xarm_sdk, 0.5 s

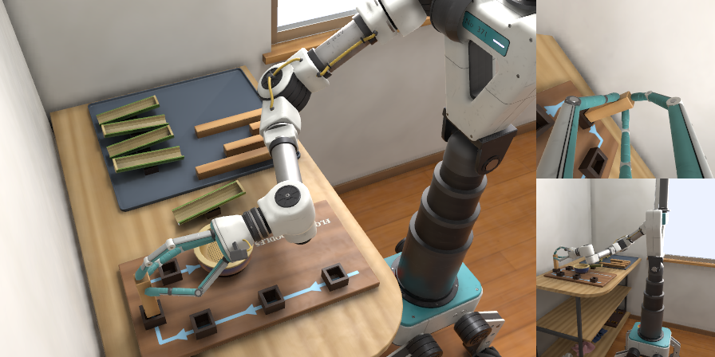R 760 51 925, 97 -3 -26, 11 -87 49, 25, tips 0 -20 199, 16 9 199, -17 9 199. Base. Camera 774 626 1726, -28 -64 -71, -92 40 0
arm.set_servo_cartesian([759.7, 50.6, 925.4, 118.0, -56.3, 64.5])
arm.set_gripper_position(123)
arm.move_thumb(0.0, -19.8, 199.1)
arm.move_index(15.5, 9.0, 198.7)
arm.move_middle(-17.0, 9.4, 199.4)
base.move(0.0, 0.0, 0.0)

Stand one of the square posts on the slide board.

arm.set_servo_cartesian([759.6, 50.3, 898.8, 117.8, -56.3, 64.7])
arm.set_gripper_position(50)
arm.move_thumb(-1.0, -9.8, 196.2)
arm.move_index(11.1, 5.2, 197.2)
arm.move_middle(-5.5, -1.8, 194.5)
base.move(0.0, 0.1, 0.0)
